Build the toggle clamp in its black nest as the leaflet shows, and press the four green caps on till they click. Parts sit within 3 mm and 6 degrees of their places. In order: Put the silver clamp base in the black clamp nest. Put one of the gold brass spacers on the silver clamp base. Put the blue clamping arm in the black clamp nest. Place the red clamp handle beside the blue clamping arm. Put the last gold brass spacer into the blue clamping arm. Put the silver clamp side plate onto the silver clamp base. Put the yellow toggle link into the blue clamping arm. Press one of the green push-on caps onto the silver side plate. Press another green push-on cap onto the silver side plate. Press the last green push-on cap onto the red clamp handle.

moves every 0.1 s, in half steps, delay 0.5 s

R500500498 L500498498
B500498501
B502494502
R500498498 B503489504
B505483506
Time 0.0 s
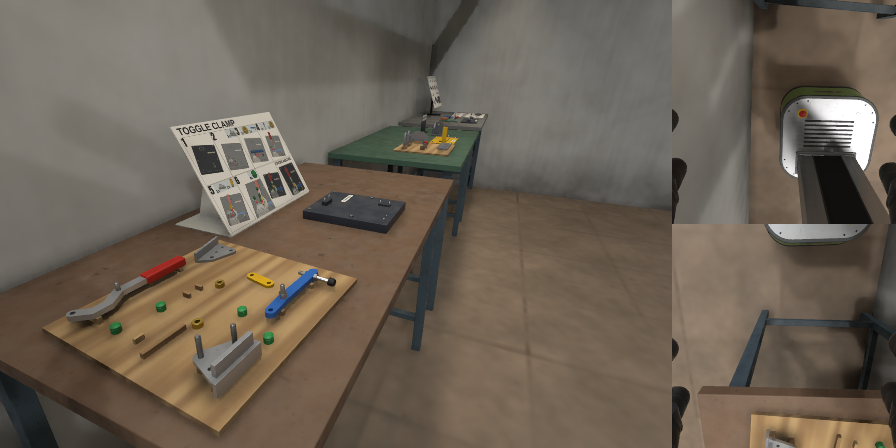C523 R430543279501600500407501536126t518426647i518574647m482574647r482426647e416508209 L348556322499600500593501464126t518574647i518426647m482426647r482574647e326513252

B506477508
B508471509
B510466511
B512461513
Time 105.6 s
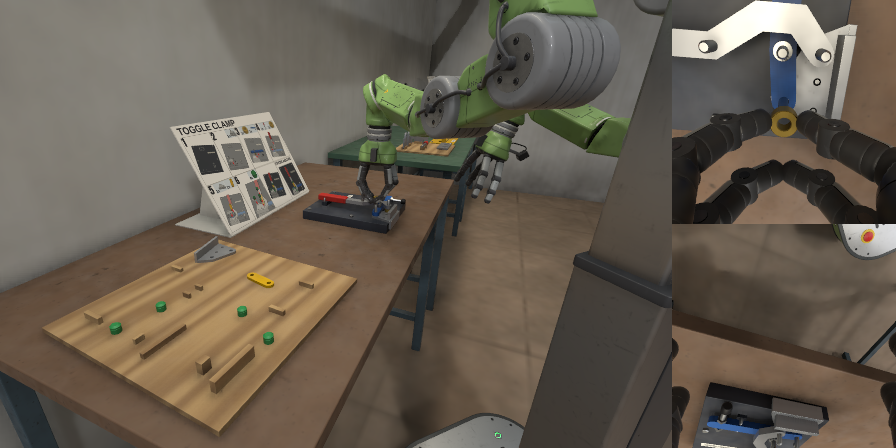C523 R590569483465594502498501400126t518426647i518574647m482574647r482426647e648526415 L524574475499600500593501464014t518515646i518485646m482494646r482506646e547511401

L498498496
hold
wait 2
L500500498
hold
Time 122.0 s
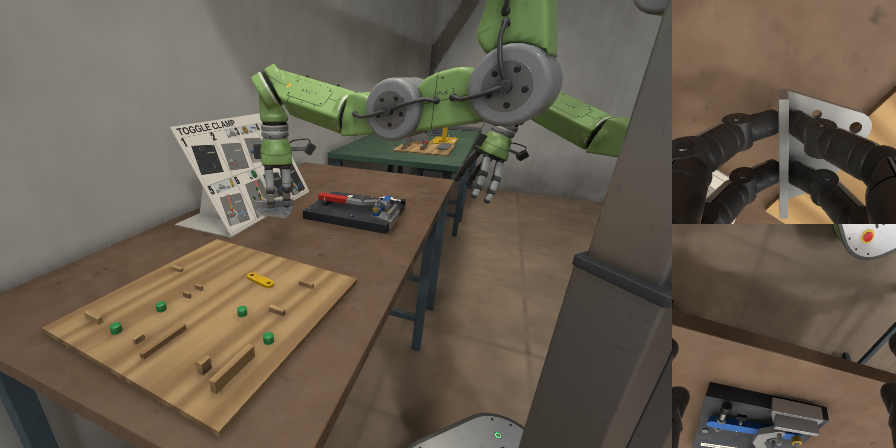C523 R590569483465594502498501400126t518426647i518574647m482574647r482426647e648526415 L465570454499600501516501401000t519507646i518491646m482492646r482508646e526512406

L545498516500536500500
L543496516500536500500m500530482r500468479
L543496516500536500500
L543498514500534498500
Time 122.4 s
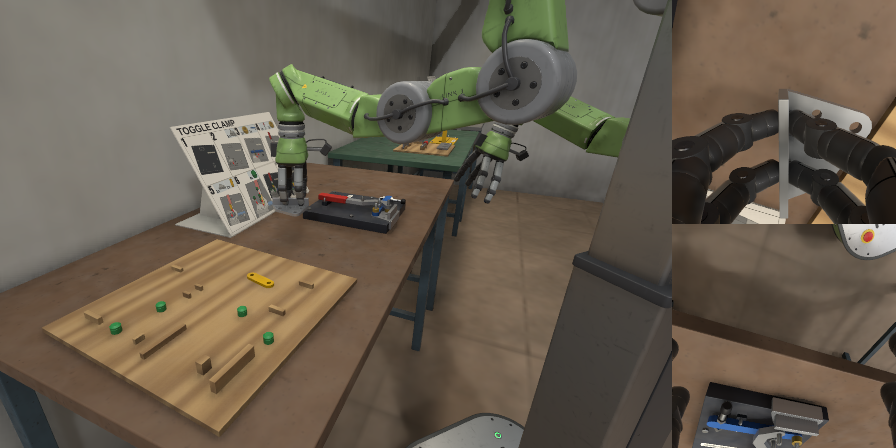C523 R590569483465594502498501400126t518426647i518574647m482574647r482426647e648526415 L474570458500600500490500401000t519507646i518491646m482492646r482508646e530514405

L544500512500534498500
L544500512500536500500
L543498514500536500500
L544498512500536500500
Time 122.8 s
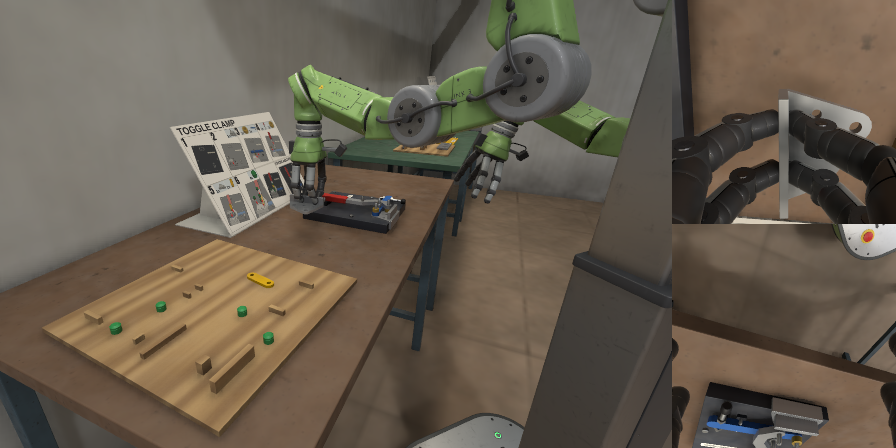C523 R590569483465594502498501400126t518426647i518574647m482574647r482426647e648526415 L483570461499600500464500407000t519507646i518491646m482492646r482508646e535515404

L542496512500536500500
L544498510500536500500
L544496510500536500500
L544498510498536500500
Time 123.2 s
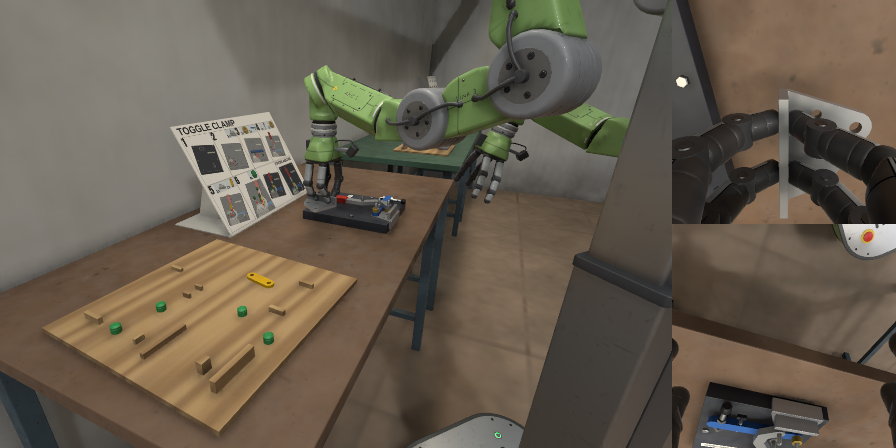C523 R590569483465594502498501400126t518426647i518574647m482574647r482426647e648526415 L492570465500600500441500419000t519507646i518491646m482492646r482508646e539516403

L544498510500536500500
L544500510500536498500
L542500510500536498500
L542498510500536500500
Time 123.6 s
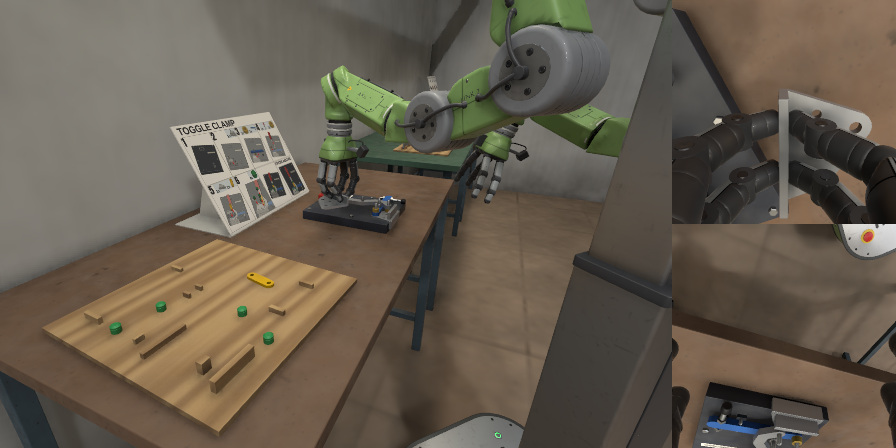C523 R590569483465594502498501400126t518426647i518574647m482574647r482426647e648526415 L501570467499600500422500437000t519507646i518491646m482492646r482508646e542517402

L544498510500536500500
L544496510500536500500
L544498512500536500500
L544498510500534500500
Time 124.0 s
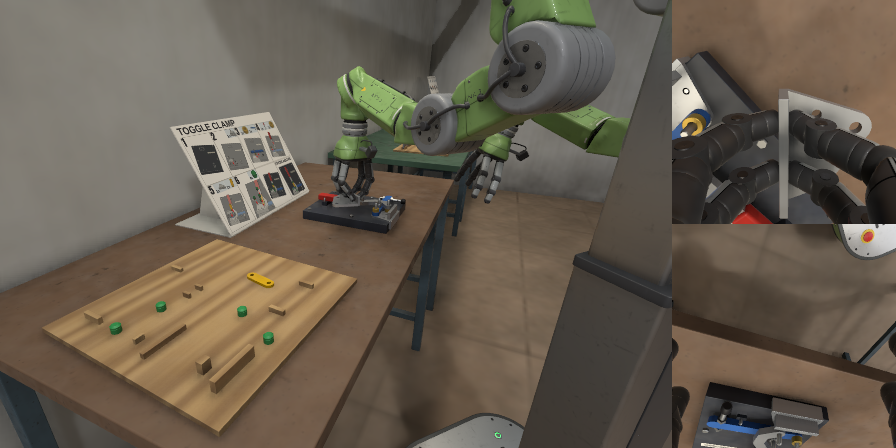C523 R590569483465594502498501400126t518426647i518574647m482574647r482426647e648526415 L510570470500600500408500460000t519507646i518491646m482492646r482508646e544518401

L542498510500534500500
L540498508500536500500
L538498508500534500500
L536498506502530498500
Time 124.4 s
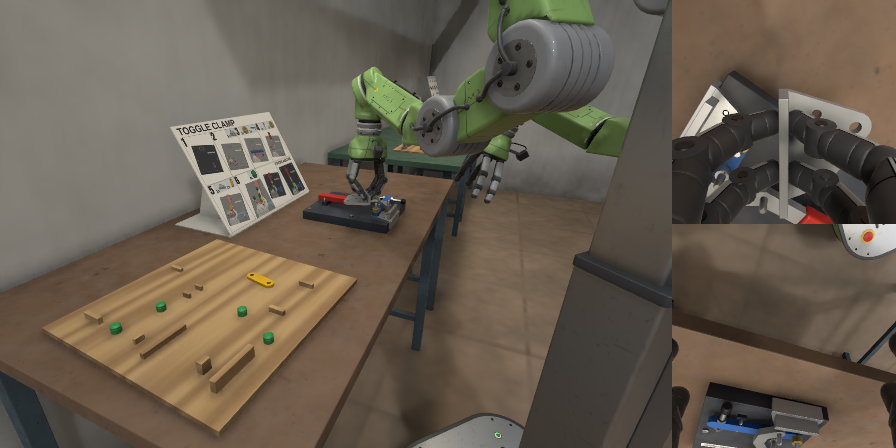C523 R590569483465594502498501400126t518426647i518574647m482574647r482426647e648526415 L519570472500600500401500485000t519507646i518491646m482492646r482508646e546519400

L532498503502526498500
L530498501500524500500
L524498503500522500500
L520500503500518500500
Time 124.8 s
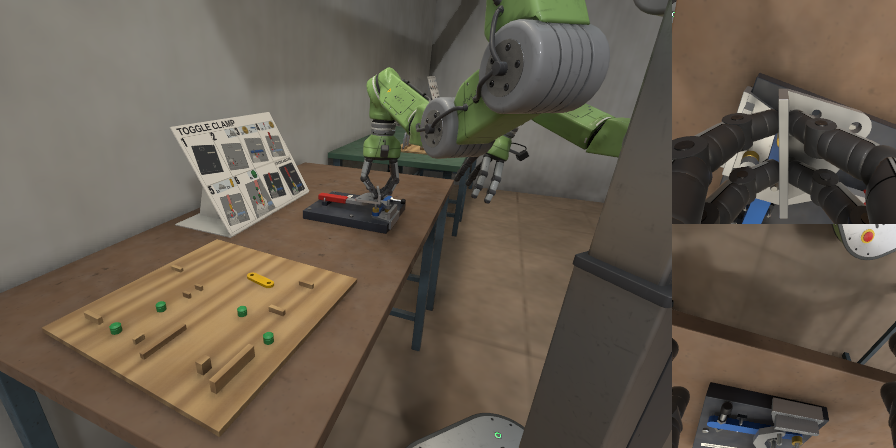C523 R590569483465594502498501400126t518426647i518574647m482574647r482426647e648526415 L528571474499600499401499511000t519507646i518491646m482492646r482508646e547519401

L516500503500514500500
L514502501500512500500
L508504498
L504504496502502500500
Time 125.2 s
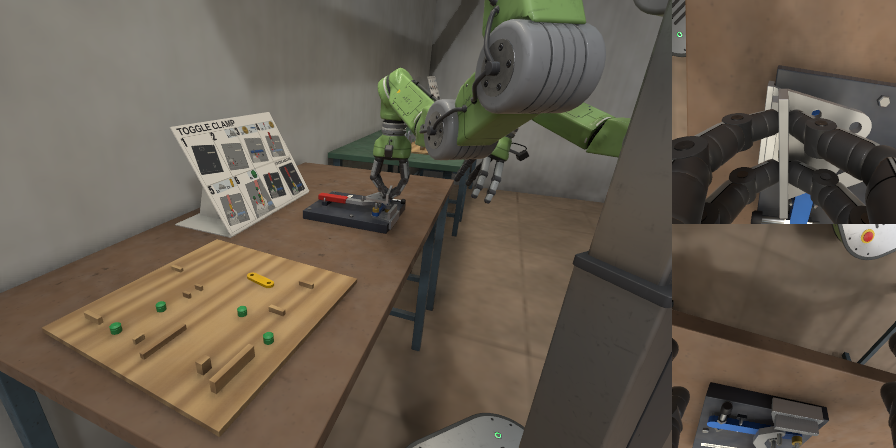C523 R590569483465594502498501400126t518426647i518574647m482574647r482426647e648526415 L535571476500600500405500531000t519507646i518491646m482492646r482508646e549520400

Le500520502
L500500498
Lt500478488r500468478
hold
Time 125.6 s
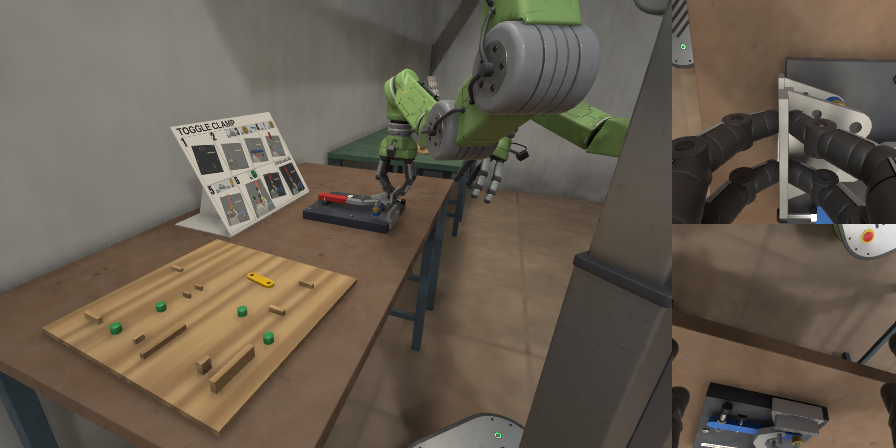C523 R590569483465594502498501400126t518426647i518574647m482574647r482426647e648526415 L538571476500600499409500542000t519507646i518491646m482492646r482508646e549520401

hold
hold
L500498496
hold
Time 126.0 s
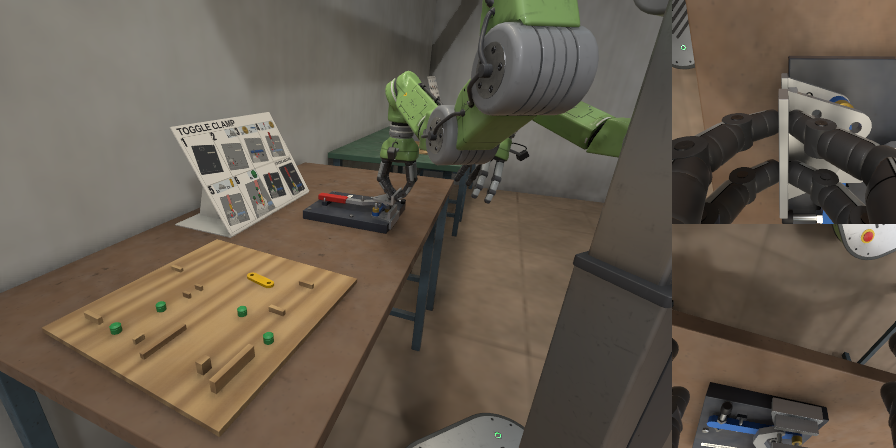C523 R590569483465594502498501400126t518426647i518574647m482574647r482426647e648526415 L539572476500600500410500543000t519507646i518491646m482492646r482508646e549522401

hold
hold
hold
L500498498
L500500500
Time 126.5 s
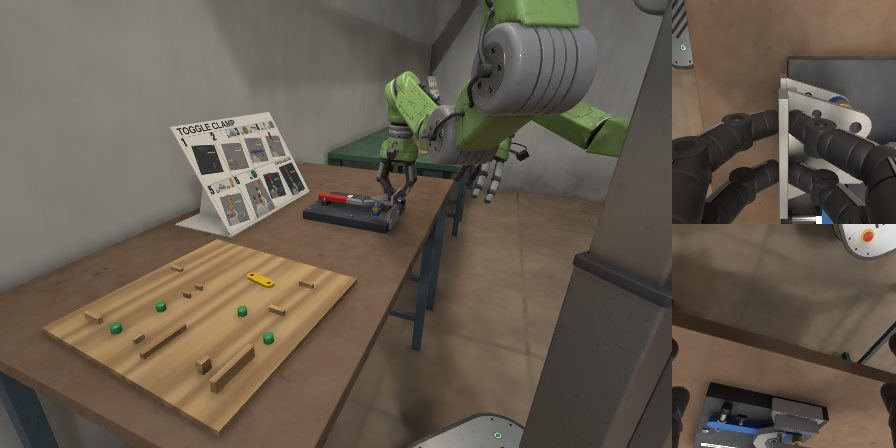C523 R590569483465594502498501400126t518426647i518574647m482574647r482426647e648526415 L539572476500600500409500543000t519507646i518491646m482492646r482508646e549522401

L502502500500502500500
L502504500
L502504498
L500502498
L500500498
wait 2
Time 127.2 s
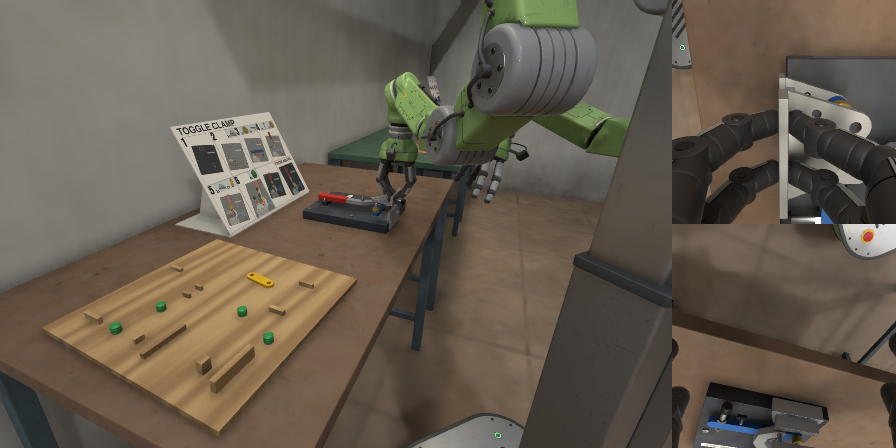C523 R590569483465594502498501400126t518426647i518574647m482574647r482426647e648526415 L538573477500600500410500543000t519507646i518491646m482492646r482508646e549523401

hold
L502498500502500500500
hold
L500500498
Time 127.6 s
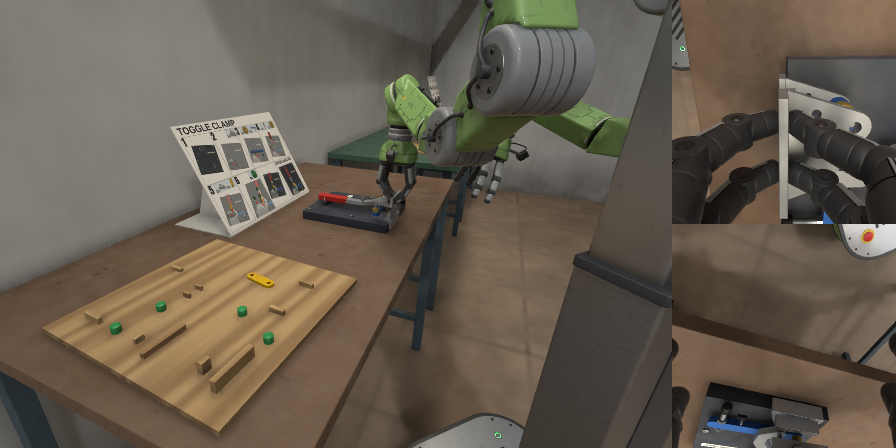C523 R590569483465594502498501400126t518426647i518574647m482574647r482426647e648526415 L538574477500600500410500543000t519507646i518491646m482492646r482508646e549523401

L500502498
hold
L500500498
L500500498
L500502498
L500504498
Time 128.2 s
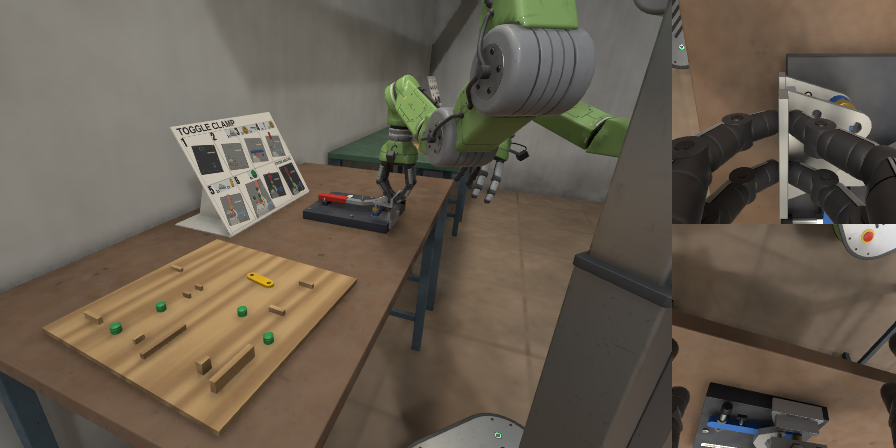C523 R590569483465594502498501400126t518426647i518574647m482574647r482426647e648526415 L539574477500600501410500543000t519507646i518491646m482492646r482508646e549523401

L500504498
L500506498
L500506498
L500506498
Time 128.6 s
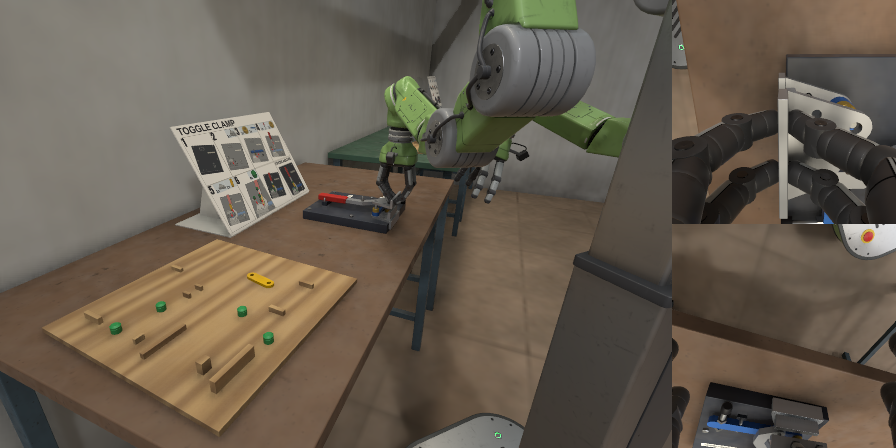C523 R590569483465594502498501400126t518426647i518574647m482574647r482426647e648526415 L538575477500600501410500543000t519507646i518491646m482492646r482508646e549523401

L500504498i500533479
L500504498
L500504498
L500502498
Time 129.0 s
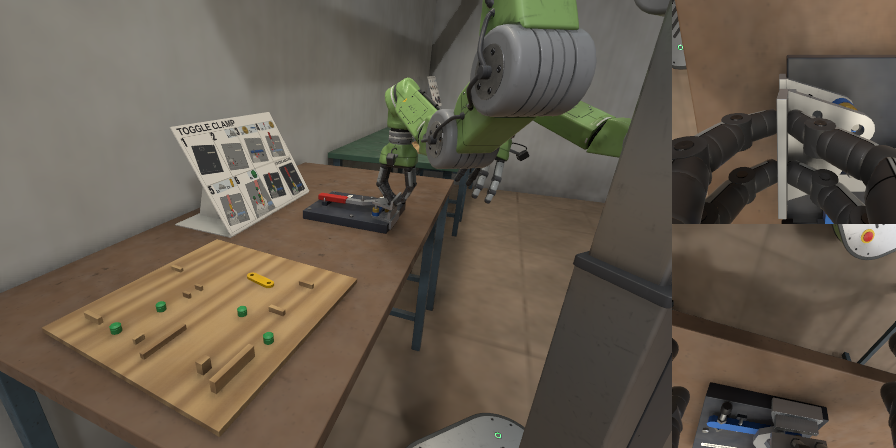C523 R590569483465594502498501400126t518426647i518574647m482574647r482426647e648526415 L539576477499600501410499543000t519506646i518491646m482492646r482507645e549524400

L500500498
L500500498
L500500498
hold
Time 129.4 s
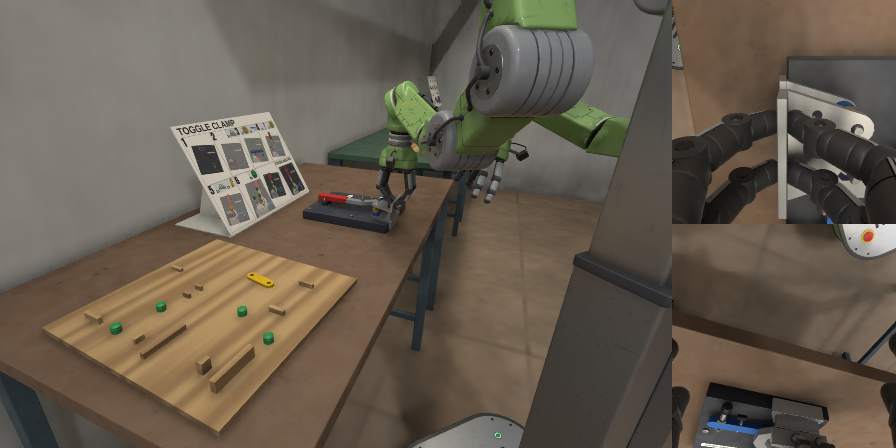C523 R590569483465594502498501400126t518426647i518574647m482574647r482426647e648526415 L539578477500600500410500543000t519507646i518491646m482492646r482507645e549525400

hold
L500502498t500489495i500518491m500516493r500483491
Lt500499500i500501500m500501500r500499500
Lt500501500i500499500m500499500r500501500
Lt500501500i500499500m500499500r500501500
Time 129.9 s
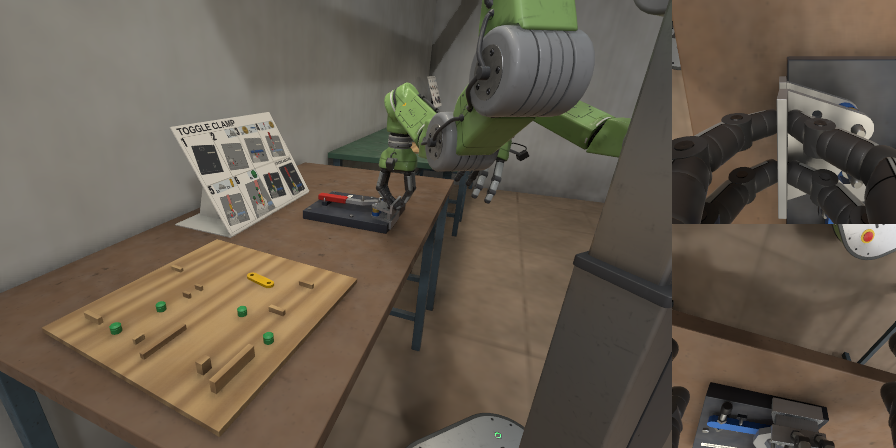C523 R590569483465594502498501400126t518426647i518574647m482574647r482426647e648526415 L539579477500600500410500543000t519507646i518491646m482492646r482507645e549525400

Lt500502499i500498499m500498499r500501499
Lt500503500i500498500m500498500r500502500
Lt500506500i500495500m500495500r500505500
Lt500507501i500497500m500496500r500506501
Lt500508501i500498500r500504501
Lt500506501
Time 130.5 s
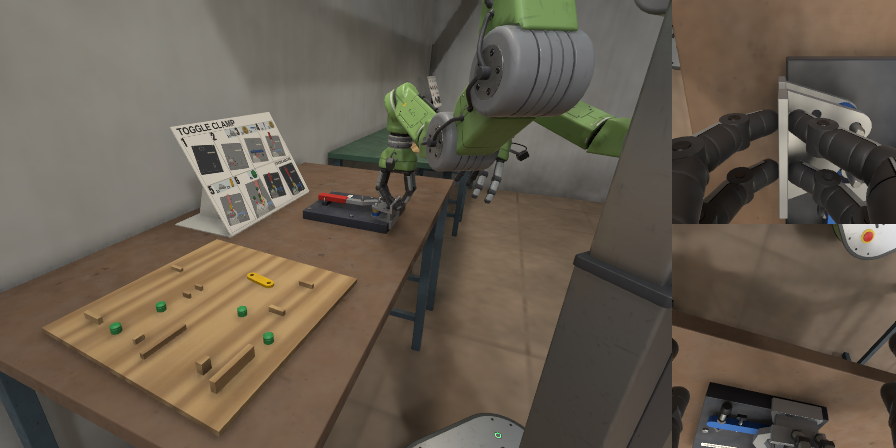C523 R590569483465594502498501400126t518426647i518574647m482574647r482426647e648526415 L538578477500600501410499543003t519508646i518489647m482490647r482510646e549525400

Lt500505501r500502501
Lt500502501r500501501
Lt500498500i500504499m500505499r500496499
Lt500494498i500509497m500510496r500491497
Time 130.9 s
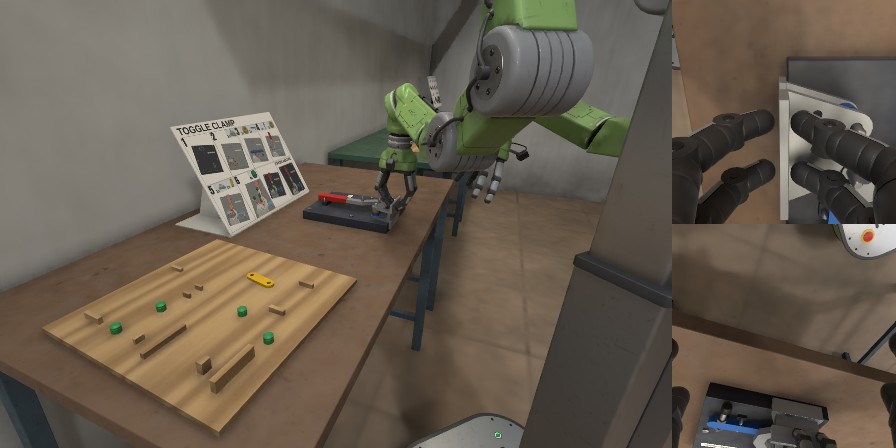C523 R590569483465594502498501400126t518426647i518574647m482574647r482426647e648526415 L539579477500600501410499543011t519512646i518485646m482486647r482514646e549525400

Lt500492497i500511496m500512495r500489496
L502498498t500500501i500497501m500496501r500504501
L502492498i500494502m500493502r500506502
L500488500t500504502i500493502m500492503r500507502
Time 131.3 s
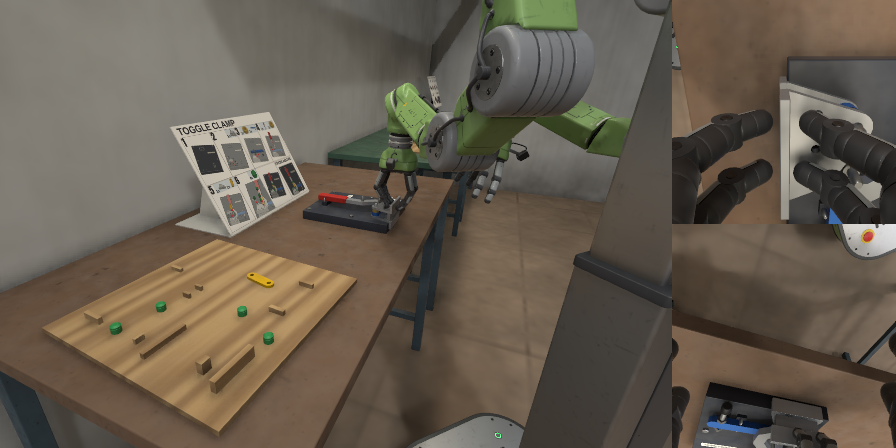C523 R590569483465594502498501400126t518426647i518574647m482574647r482426647e648526415 L539579477500600501410499543015t519517646i518485646m482485647r482514646e549525400

Li500497501m500497501r500503501
hold
Lt500501500i500499500m500500499
L500494498t500507500i500494500m500494500r500506500
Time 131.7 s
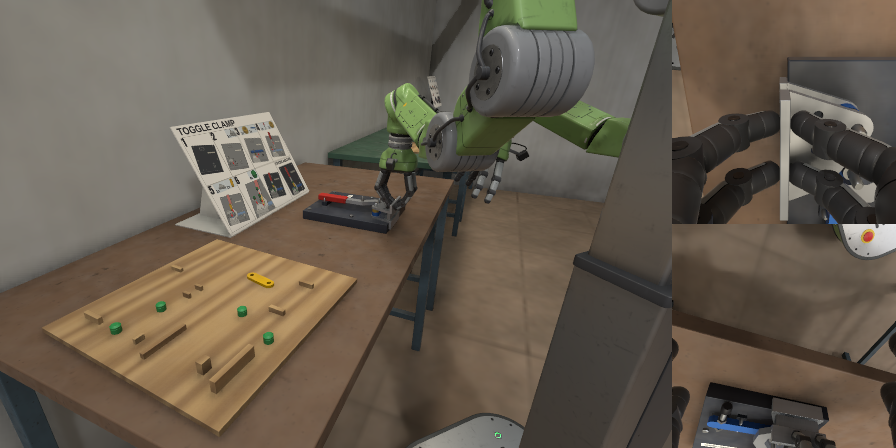C523 R590569483465594502498501400126t518426647i518574647m482574647r482426647e648526415 L539578477500600501410499543010t519514646i518488646m482488646r482513646e549525400

L500490498t500507500i500493500m500493500r500507500
L500482498
L498474496r500503500
L486476493500494500500t500501500
L468484491500488500500
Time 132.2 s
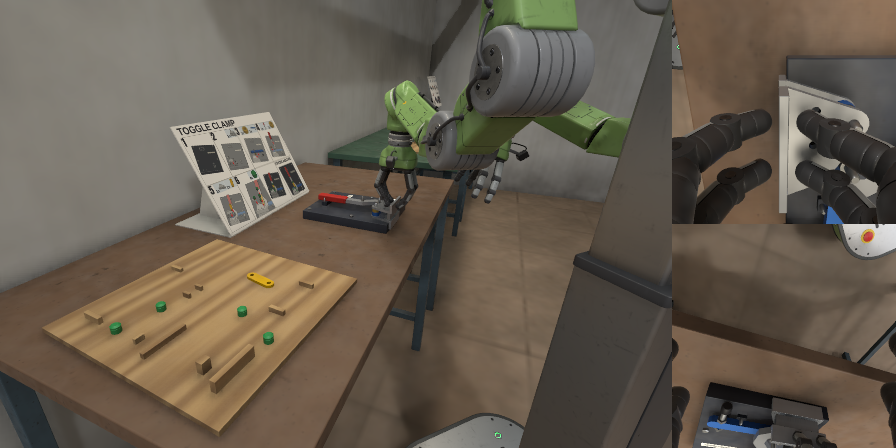C523 R590569483465594502498501400126t518426647i518574647m482574647r482426647e648526415 L539577477500600501410499543015t519515647i518484647m482485647r482516647e549524400

L454490490500484500500
L445492487500480500500
L437494485500476500500
L429498481500474500500
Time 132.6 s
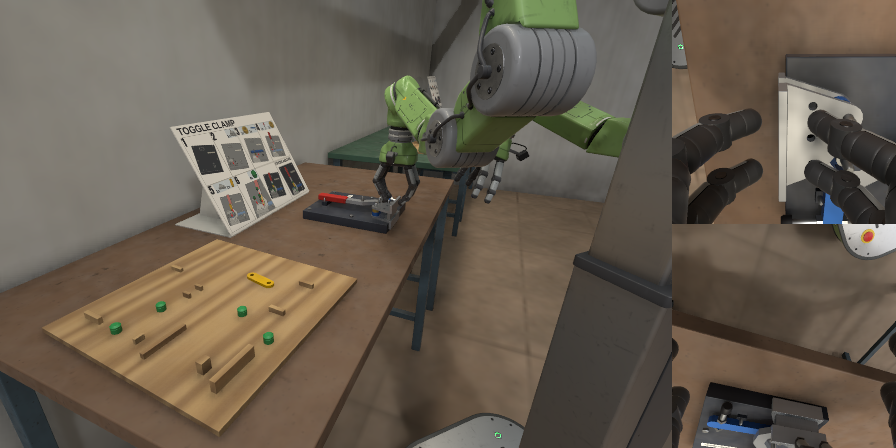C523 R590569483465594502498501400126t518426647i518574647m482574647r482426647e648526415 L538574477500600501410499543028t519522647i518478647m482478647r482522647e549523401

L423500471500472502500
L418498460500470502500
L418496454500468500500
L420496452498468500500
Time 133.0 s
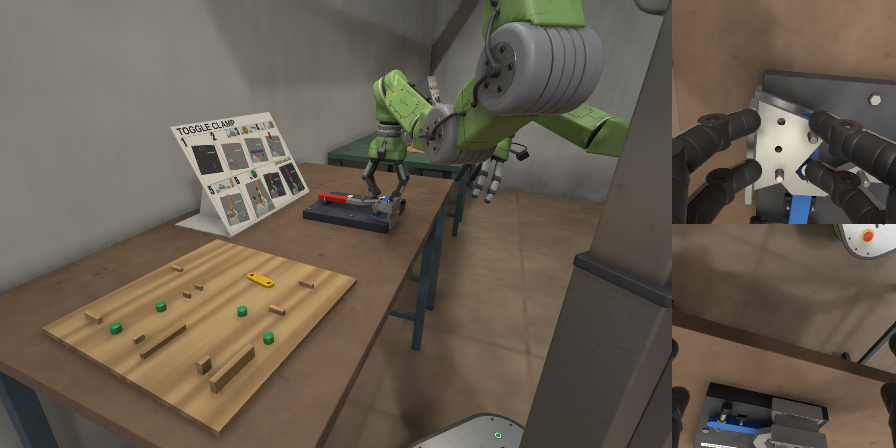C523 R590569483465594502498501400126t518426647i518574647m482574647r482426647e648526415 L530571475500600501406500533029t519523647i518477647m482478647r482523647e548522400

L422498448498468502500
L424500445500466502500
L429502439500466502500
L431500437500468502500
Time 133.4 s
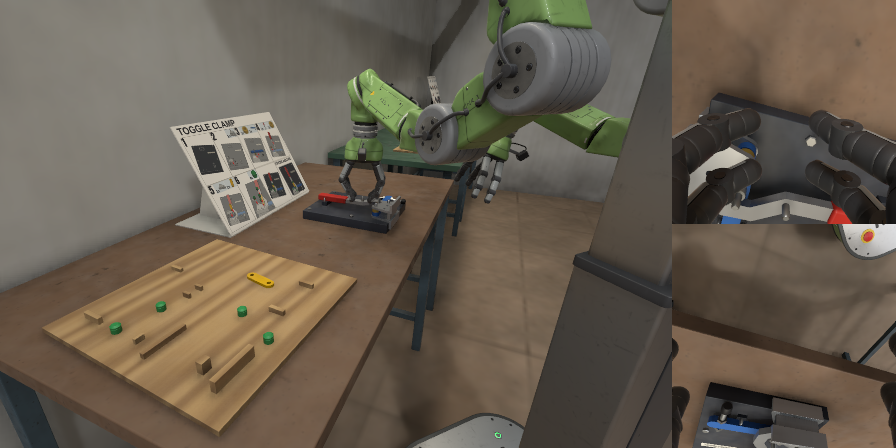C523 R590569483465594502498501400126t518426647i518574647m482574647r482426647e648526415 L513571470500600501401500513029t519523647i518477647m482478647r482523647e545521400

L435500433498468502500
L437500431498468500500
L441500427500468500500
L445498425500468502500
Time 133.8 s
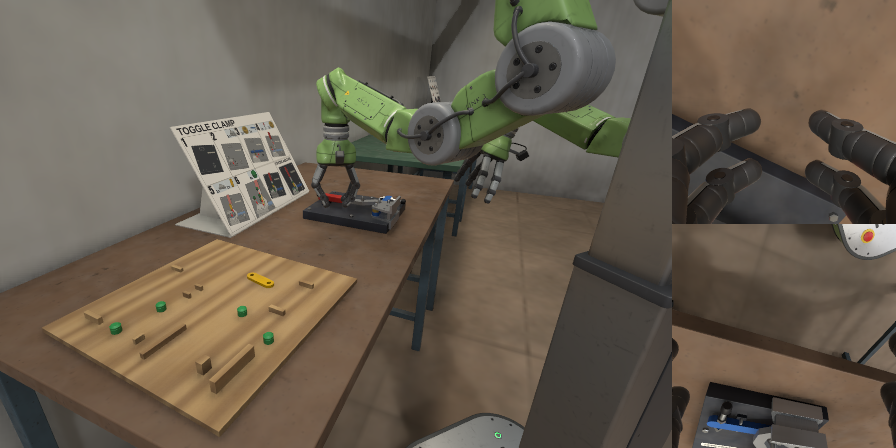C523 R590569483465594502498501400126t518426647i518574647m482574647r482426647e648526415 L497571459501600501401501489029t519523647i518477647m482478647r482523647e542521398

L451498422498466502500
L456498418498466500500
L460500414500468500500
L464498414500468502500
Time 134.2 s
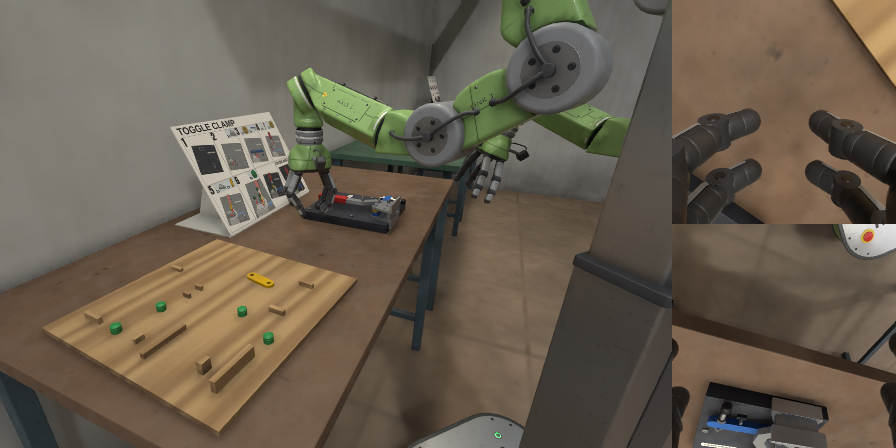C523 R590569483465594502498501400126t518426647i518574647m482574647r482426647e648526415 L482572446501600500406501466029t519523647i518477647m482478647r482523647e540521396

L470504417498470502500
L473512423498472500500
L481522435498476500500
L486532447498480502500
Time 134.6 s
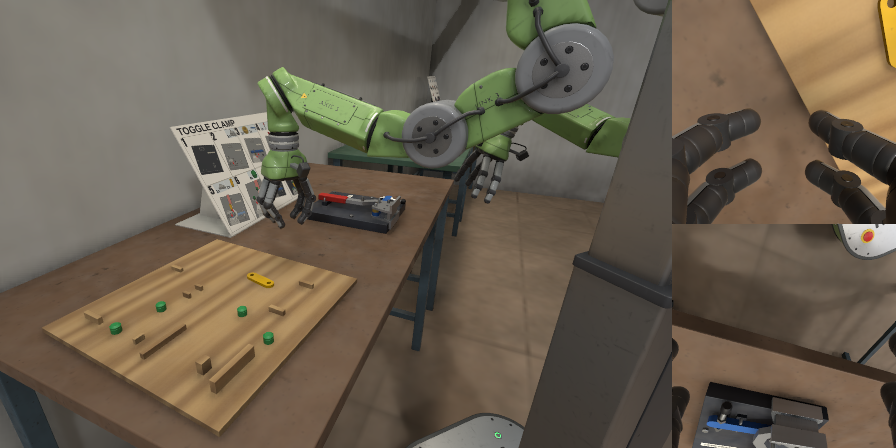C523 R590569483465594502498501400126t518426647i518574647m482574647r482426647e648526415 L471572430501600501417501444029t519523647i518477647m482478647r482523647e538520393

L492536464500486502500
L497538474500492500500
L501534486
L502528494498498502500
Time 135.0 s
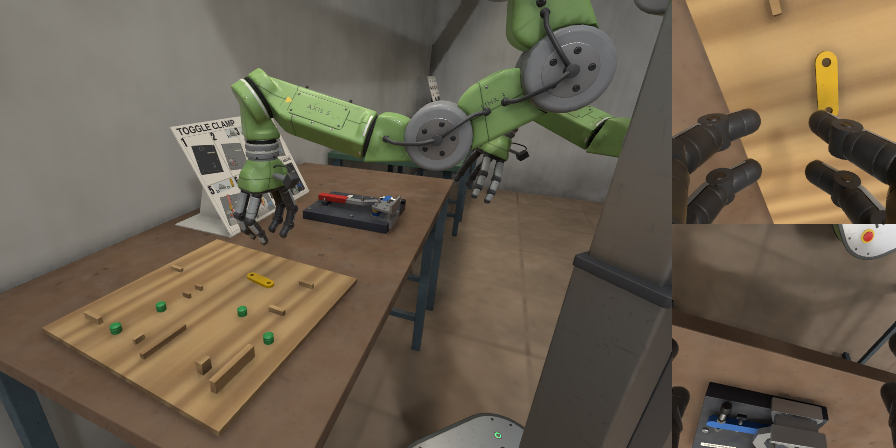C523 R590568483465594502498501400126t518426647i518574647m482574647r482426647e648526415 L464573412501600501431501428029t519523647i518477647m482478647r482523647e536520390

L502520498
L502514500
L502506500
L502502500
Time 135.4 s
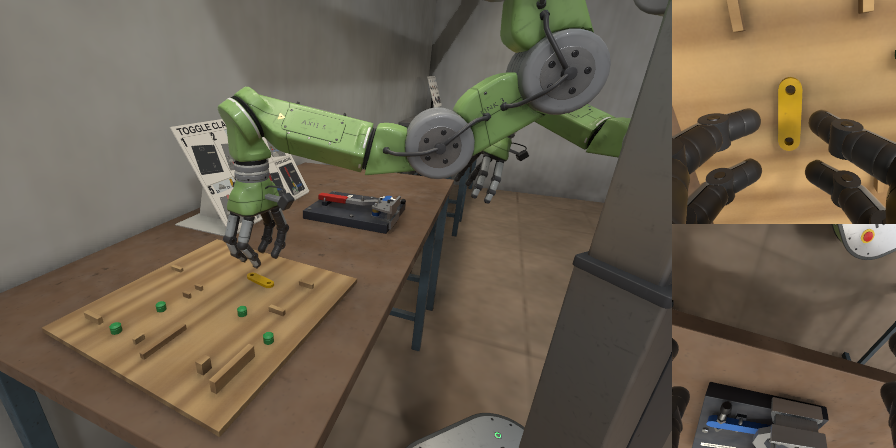C523 R590568483465594502498501400126t518426647i518574647m482574647r482426647e648526415 L461580404501600501440502420029t519523647i518477647m482478647r482523647e536523389

hold
hold
hold
hold
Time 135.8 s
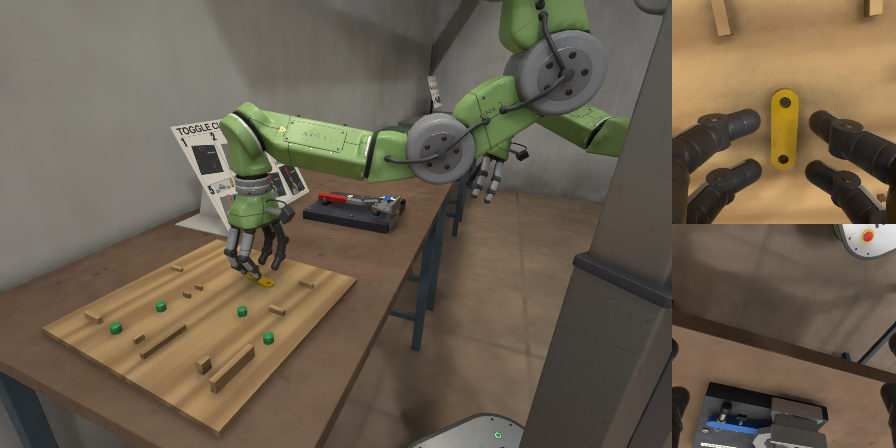C523 R590569483465594502498501400126t518426647i518574647m482574647r482426647e648526415 L461585403501600500440501420029t519523647i518477647m482478647r482523647e537525388

hold
L504500500
hold
L502498500
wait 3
L500502500
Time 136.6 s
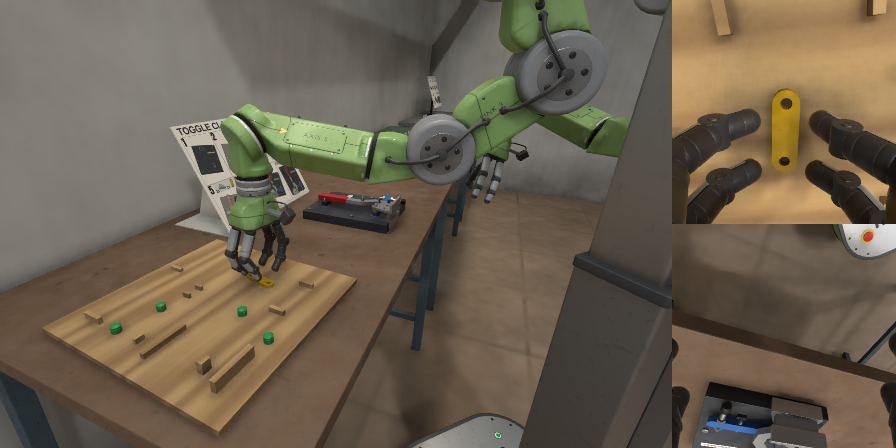C523 R590569483465594502498501400126t518426647i518574647m482574647r482426647e648526415 L461586403501600500440500420029t519523647i518477647m482478647r482523647e537525388

L498506500
L496508500
L496508500
L496508502
L498510500
L500512498
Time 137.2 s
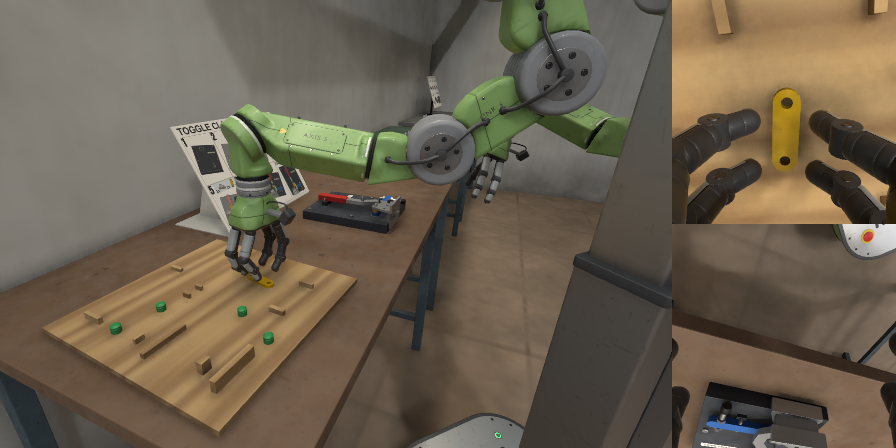C523 R590569483465594502498501400126t518426647i518574647m482574647r482426647e648526415 L461586403500600500440500420029t519523647i518477647m482478647r482523647e537525389

L502510498
L502506500
L502504500
hold
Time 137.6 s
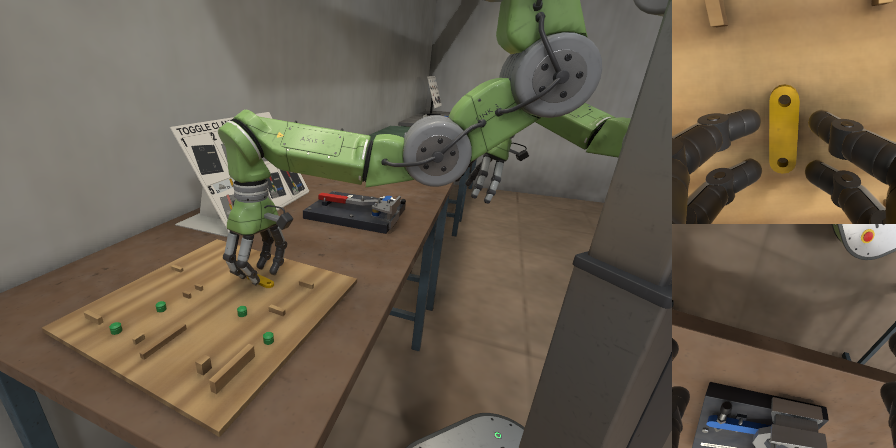C523 R590569483465594502498501400126t518426647i518574647m482574647r482426647e648526415 L460588404501600500440501420029t519523647i518477647m482478647r482523647e536526389

L502502498
L502504500
L502500500
hold
